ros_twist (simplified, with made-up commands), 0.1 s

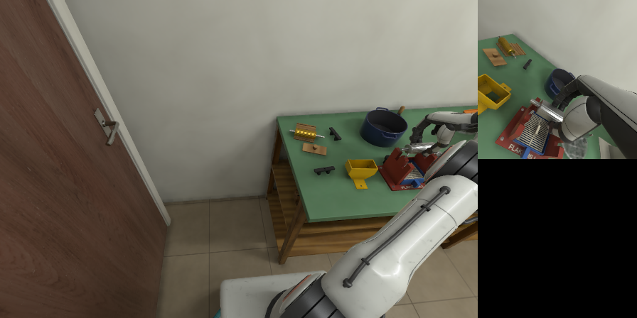R 565 -602 159, 0 -1 -100, 100 0 0, 32, tips 22 40 176, 34 94 178, 9 94 177, -14 61 80, -31 59 72. Base. Head -5 48. Camera 20 146 767, 67 -6 -74, -9 -100 0

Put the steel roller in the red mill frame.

twist: {linear: {x: 0.001, y: -0.003, z: -0.010}, angular: {x: 0.03, y: 0.00, z: 0.04}}
gripper: {position: 0.018}
thumb: {thumb_x: 0.000, thumb_y: 0.000, thumb_z: 0.000}
index: {index_x: 0.000, index_y: 0.000, index_z: 0.000}
middle: {middle_x: 0.000, middle_y: 0.000, middle_z: 0.000}
ring: {ring_x: 0.000, ring_y: 0.000, ring_z: 0.000}
little: {little_x: 0.000, little_y: 0.000, little_z: 0.000}
cmd_vel: {linear: {x: 0.000, y: 0.000}, angular: {z: 0.00}}
head: {pan: 0.00, tilt: 0.00}
